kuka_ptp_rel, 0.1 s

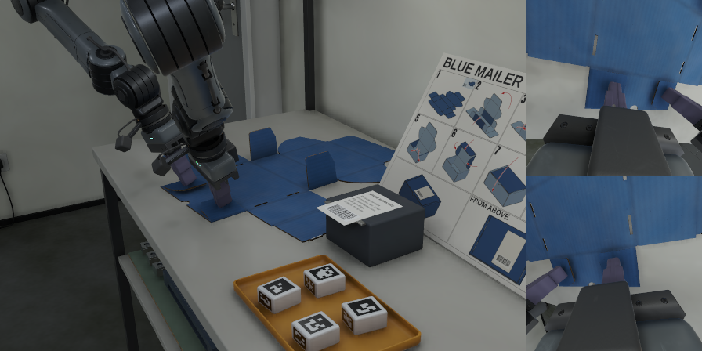R joints 11 40 -75 97 -10 -41 84, 283 -100 24, 28 29 -92, 12 -96 -26, 0. L joints 6 28 -77 95 9 -53 82, 262 31 25, 34 -20 -92, 13 -96 26, 0. Torso joints 600. Base. Camera -128 -1113 511, 41 83 -38, 89 -46 -4

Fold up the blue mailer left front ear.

R: PTP_REL {A1 0.00, A2 0.02, A3 0.01, A4 0.06, A5 -0.02, A6 -0.03, A7 0.02}
R: GRIP(0.4)
L: PTP_REL {A1 0.00, A2 -0.09, A3 0.05, A4 -0.20, A5 -0.05, A6 0.11, A7 -0.01}
